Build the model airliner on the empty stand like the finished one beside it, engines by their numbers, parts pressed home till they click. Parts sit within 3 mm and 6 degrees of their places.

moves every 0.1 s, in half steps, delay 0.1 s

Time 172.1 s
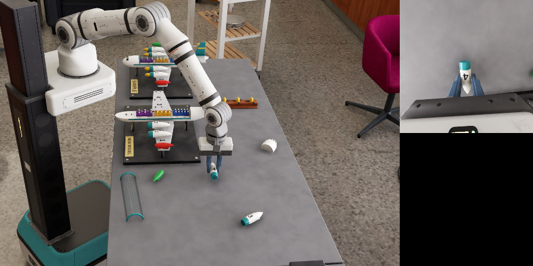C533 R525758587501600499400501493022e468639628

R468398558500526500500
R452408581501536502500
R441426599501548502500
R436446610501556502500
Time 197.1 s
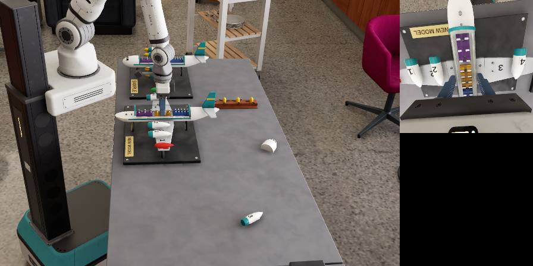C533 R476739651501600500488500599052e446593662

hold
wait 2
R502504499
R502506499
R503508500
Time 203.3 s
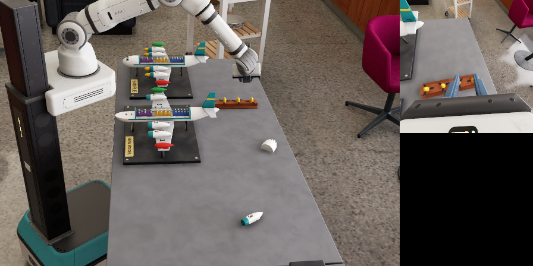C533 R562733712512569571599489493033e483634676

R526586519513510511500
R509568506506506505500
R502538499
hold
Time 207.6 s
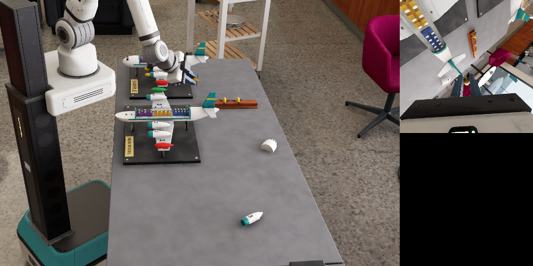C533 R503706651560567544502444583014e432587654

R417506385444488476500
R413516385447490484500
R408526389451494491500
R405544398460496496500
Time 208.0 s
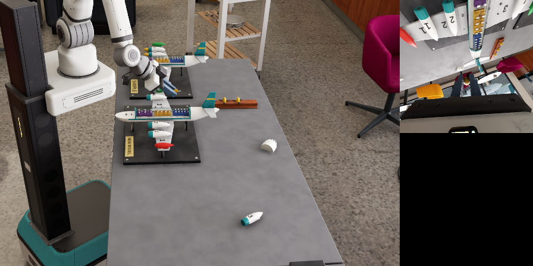C533 R486708628567570523489479597014e420585649

R404564414470498502500
R411590438484498509500
R421608466497500512500
R440614492509500513500
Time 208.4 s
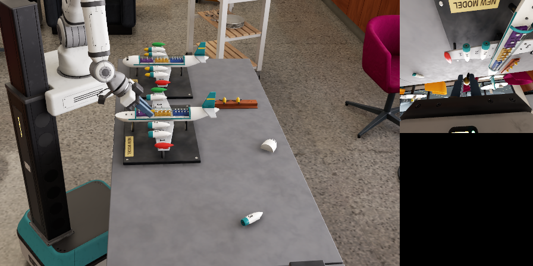C533 R467723612565575512487495599014e415589635

R457608511517500513500
R475586520516500508500
R487560517512500506500
R494530509
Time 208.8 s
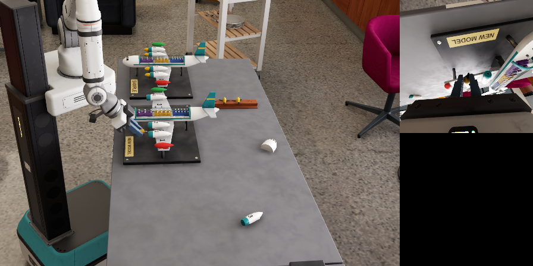C533 R459743614560577520487485598014e418604617

R498510504
hold
hold
hold
hold
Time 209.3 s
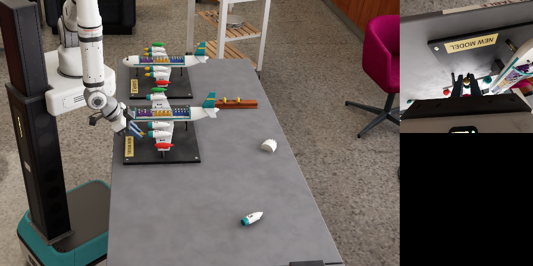C533 R459745615559578521487483598014e419607614

hold
R504500499
R507500500
R508500501
R507500503
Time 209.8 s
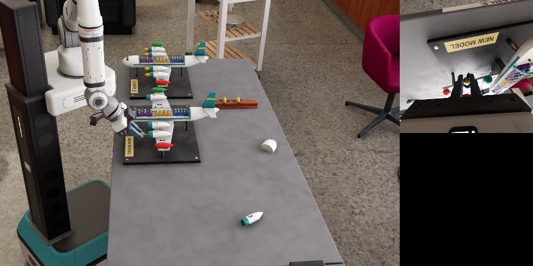C533 R459745615559578521488483598014e420607614

R506500501
R506500501
R506500501
R507500500
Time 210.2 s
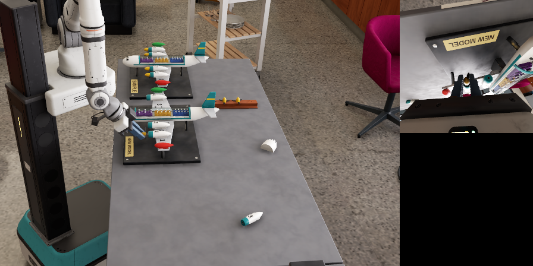C533 R461745615559578521487483598014e421607614

R510500500
R511500502
R508500501
R506500501
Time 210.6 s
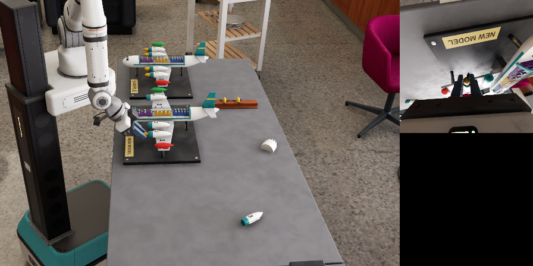C533 R462745615559578521488483598014e422607615

R506500501
hold
hold
R508502501
R511504502
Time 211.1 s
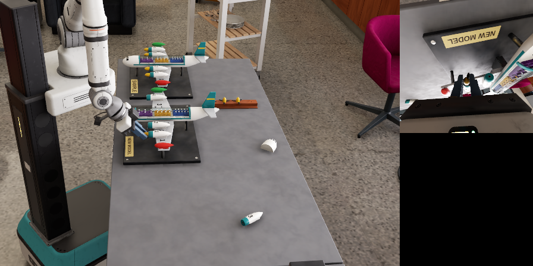C533 R463745615559578521488483598014e423607615

R514506502
R517506503
hold
hold
R511504502
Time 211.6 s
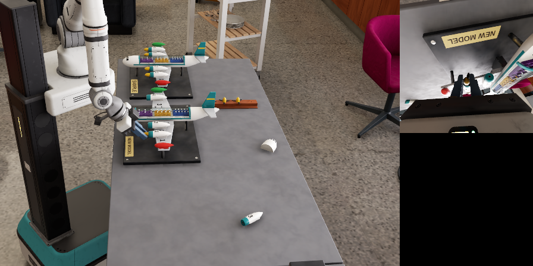C533 R463745615559578521488483598014e423607615

R508502501
R506502501
hold
hold
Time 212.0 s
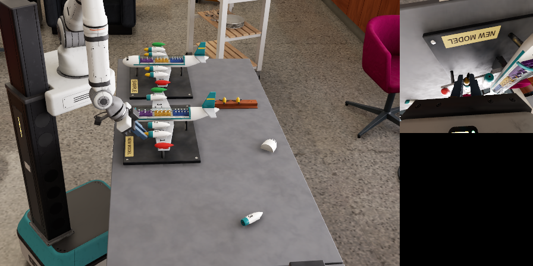C533 R463745615559578521488483598014e423607615

R503500500
R497500500
hold
hold
R497498500
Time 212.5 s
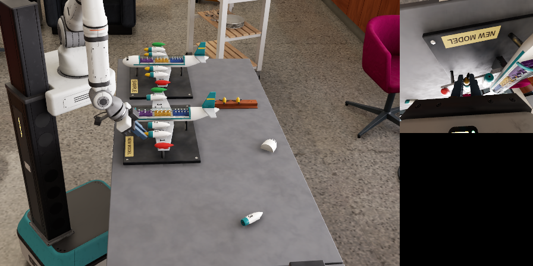C533 R463745615559578521488483598014e423607615

R497498500500500500500
hold
hold
R500500500
R500500500500500500512
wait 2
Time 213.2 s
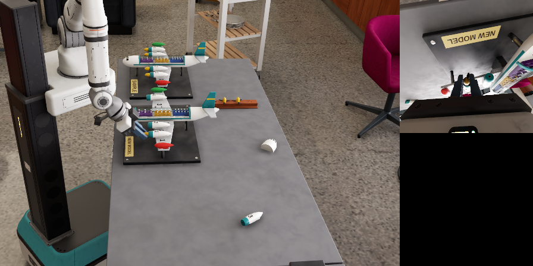C533 R463745615559578521488483598014e423607615

hold
hold
hold
R494482495499500498506
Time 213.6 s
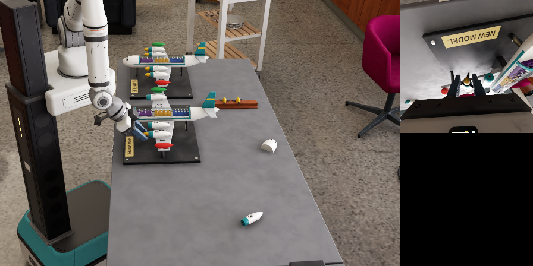C533 R463745615559578521488483598026e423607615

R491462494
R514438509502502499500
R549430534506504498500
R578436564518504502500
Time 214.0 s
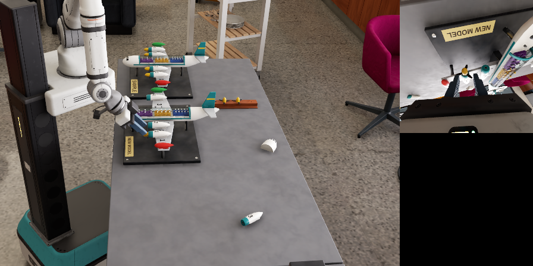C533 R464736616560577521489483598032e420602620

R589450589531506505500
R590462601540510511500
R587470607543514516500
R585476609547516521500
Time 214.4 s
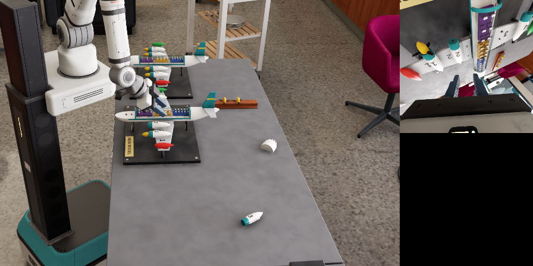C533 R482726634558575533496462592032e428594635

R581482607547518525500
R577486600545520529500
R572488596545522532500
R568490591543522536500
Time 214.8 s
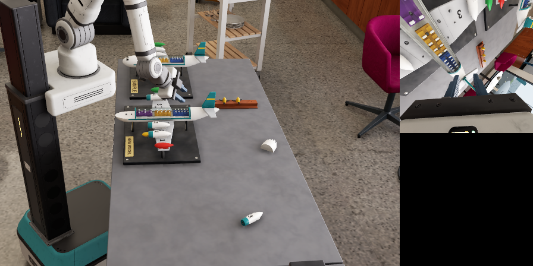C533 R498723655550571549517436575032e439594646

R569492586541522537500
R569494583538524539500
R568496581536526540500
R568496577534526544500
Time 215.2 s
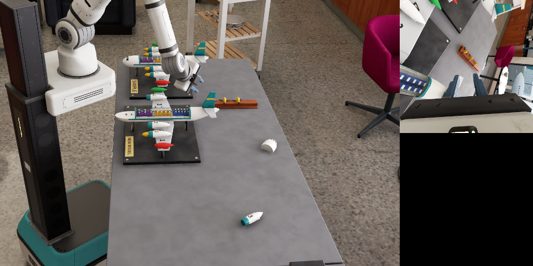C533 R512721673540568561546427551032e449598654

R568496574533526545500
R571496572530528545500
R574498572528528546500
R579500572527528547500
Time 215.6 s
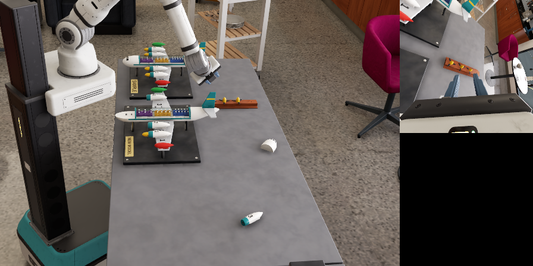C533 R526720689531565569575438524032e458603661

R580504570524528547500
R585516570522528548500
R586532571521526549500
R579562566517524547500
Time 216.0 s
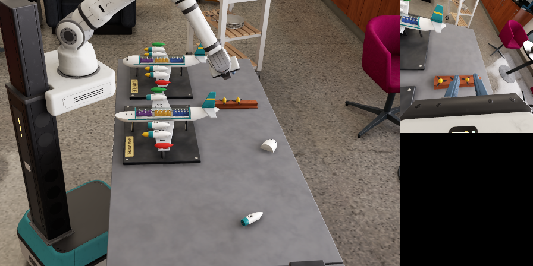C533 R543722704523562575594465500032e469612669

R568588557513522545500
R544606540508516536500
R522608524506510525500
R505590511503506515500
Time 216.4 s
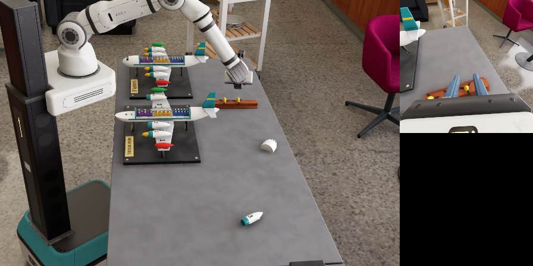C533 R555740714514562577599494486032e482633674

R498564504
R497532500500502503500
hold
R499500498500500500500
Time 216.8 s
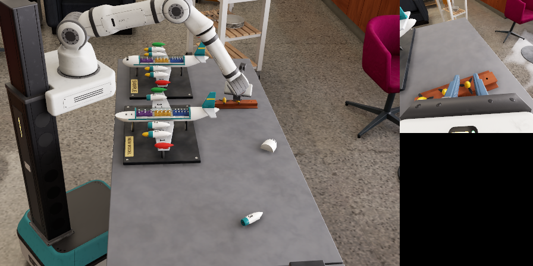C533 R555752715512562578599500484032e487644675

hold
R500500500
hold
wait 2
R500514500
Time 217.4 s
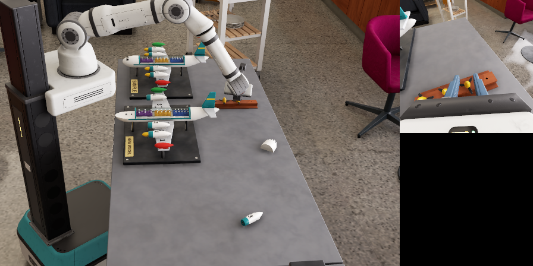C533 R555752715512562578599500484032e487645675

R500526500
R500532500
R500524500500500500468
R500514500
